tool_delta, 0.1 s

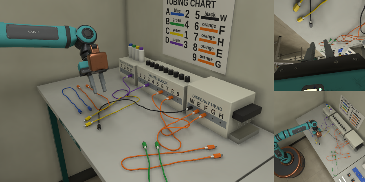R -160 389 870, 27 82 -51, 89 0 46, 27. Camera 1384, -1 42 91, 100 3 0

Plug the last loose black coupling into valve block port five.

R517478559520495526500
